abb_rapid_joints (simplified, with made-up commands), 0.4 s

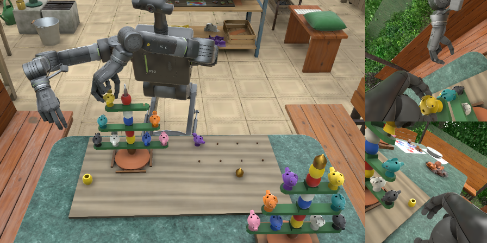R joints 95 62 -61 89 99 -67 -3, 596 -293 185, 6 24 -97, 85 50 17, 45, tips 15 17 124, 24 76 125, 6 77 125, -10 40 66, -22 39 60. L joints 132 2 -88 53 109 -74 -12, 590 -92 324, 14 11 -98, -43 90 4, 30, tips 15 -23 124, 24 -68 125, 6 -69 125, -10 -43 56, -22 -41 51. Torso joints 156. Base. Camera 1520 297 999, -77 -10 -63, -14 99 2
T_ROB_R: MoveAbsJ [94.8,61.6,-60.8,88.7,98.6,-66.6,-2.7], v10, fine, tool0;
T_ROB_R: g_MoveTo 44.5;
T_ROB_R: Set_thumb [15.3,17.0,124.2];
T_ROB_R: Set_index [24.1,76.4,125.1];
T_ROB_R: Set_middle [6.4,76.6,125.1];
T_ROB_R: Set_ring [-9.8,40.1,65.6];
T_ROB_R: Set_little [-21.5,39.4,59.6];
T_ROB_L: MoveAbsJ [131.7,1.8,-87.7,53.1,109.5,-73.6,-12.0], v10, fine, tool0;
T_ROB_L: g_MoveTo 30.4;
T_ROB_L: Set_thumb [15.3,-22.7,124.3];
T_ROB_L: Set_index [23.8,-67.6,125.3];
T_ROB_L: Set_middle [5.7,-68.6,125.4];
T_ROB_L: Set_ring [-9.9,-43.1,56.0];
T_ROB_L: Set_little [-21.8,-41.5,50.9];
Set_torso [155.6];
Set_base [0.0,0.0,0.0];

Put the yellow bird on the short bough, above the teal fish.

T_ROB_R: Set_thumb [15.4,16.9,124.2];
T_ROB_R: Set_index [24.1,76.5,125.1];
T_ROB_R: Set_middle [6.5,76.7,125.1];
T_ROB_R: Set_ring [-9.8,40.1,65.7];
T_ROB_R: Set_little [-21.3,39.4,59.6];
T_ROB_L: MoveAbsJ [131.1,2.3,-88.0,54.7,109.0,-73.0,-11.2], v20, fine, tool0;
T_ROB_L: g_MoveTo 36.3;
T_ROB_L: Set_thumb [15.4,-20.3,124.3];
T_ROB_L: Set_index [24.0,-71.3,125.6];
T_ROB_L: Set_middle [5.7,-71.4,125.5];
T_ROB_L: Set_ring [-10.1,-42.7,55.6];
T_ROB_L: Set_little [-21.2,-41.1,51.2];
